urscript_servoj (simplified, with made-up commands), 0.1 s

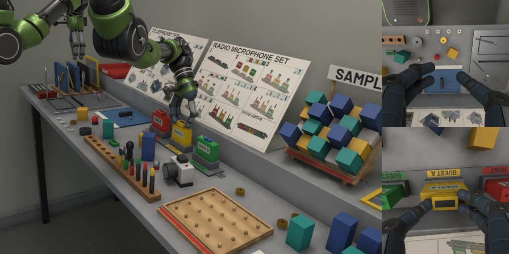R joints -32 27 58 -34 -104 -63, 541 5 107, -1 3 -100, -4 100 3, 35, tips 0 -27 145, 12 26 147, -12 24 147. L joints 25 -13 136 -34 -98 -133, 327 402 272, 0 0 -100, 10 99 0, 32, tips 0 25 145, 12 -24 147, -12 -24 147. Torso joints 824. Base. Camera -111 -848 501, 59 73 -36, 79 -60 8
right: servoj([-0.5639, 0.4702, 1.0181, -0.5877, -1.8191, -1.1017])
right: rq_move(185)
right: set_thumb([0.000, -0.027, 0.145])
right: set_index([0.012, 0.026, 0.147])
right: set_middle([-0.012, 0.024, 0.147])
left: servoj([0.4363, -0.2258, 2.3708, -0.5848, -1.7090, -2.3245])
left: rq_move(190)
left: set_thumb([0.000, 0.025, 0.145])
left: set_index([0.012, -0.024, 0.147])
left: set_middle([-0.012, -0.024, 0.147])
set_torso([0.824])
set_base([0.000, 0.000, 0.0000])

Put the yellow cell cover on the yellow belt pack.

right: rq_move(172)
right: set_thumb([0.000, -0.030, 0.145])
right: set_index([0.012, 0.030, 0.147])
right: set_middle([-0.012, 0.028, 0.147])
left: rq_move(191)
left: set_middle([-0.012, -0.023, 0.146])
